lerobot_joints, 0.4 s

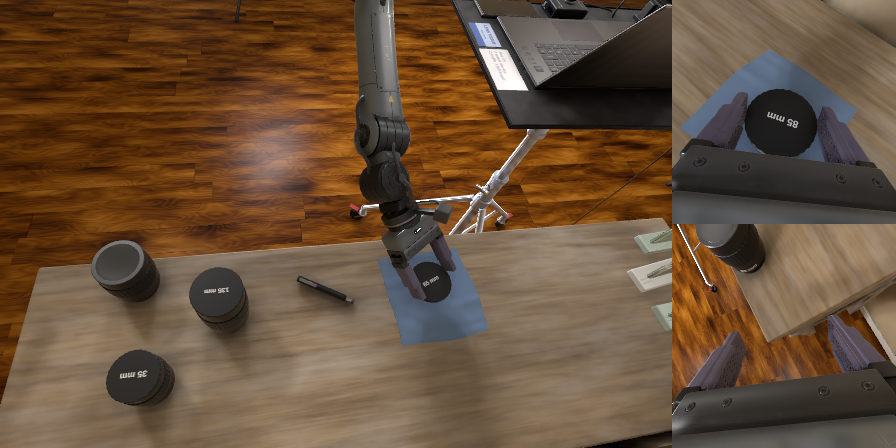R joints 57 39 -73 74 -60 7 -132, 544 -150 974, 4 57 -82, 93 -32 -17, 94. L joints 25 51 -54 61 6 -30 -94, 591 596 894, 68 44 -58, 55 -84 0, 79. Torso joints 586. Camera 813 312 1515, -49 16 -86, 14 98 10
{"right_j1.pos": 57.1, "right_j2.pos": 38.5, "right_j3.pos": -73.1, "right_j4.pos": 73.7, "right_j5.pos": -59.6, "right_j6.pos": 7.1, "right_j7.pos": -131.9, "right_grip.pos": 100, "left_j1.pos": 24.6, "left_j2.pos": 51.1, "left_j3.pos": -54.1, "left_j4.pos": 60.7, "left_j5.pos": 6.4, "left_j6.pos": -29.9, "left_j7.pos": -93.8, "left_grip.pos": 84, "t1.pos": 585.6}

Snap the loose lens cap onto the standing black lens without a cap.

{"right_j1.pos": 57.1, "right_j2.pos": 38.5, "right_j3.pos": -73.1, "right_j4.pos": 73.7, "right_j5.pos": -59.5, "right_j6.pos": 7.1, "right_j7.pos": -131.9, "right_grip.pos": 100, "left_j1.pos": 23.2, "left_j2.pos": 55.5, "left_j3.pos": -52.6, "left_j4.pos": 71.0, "left_j5.pos": 4.5, "left_j6.pos": -36.3, "left_j7.pos": -92.6, "left_grip.pos": 74, "t1.pos": 585.5}
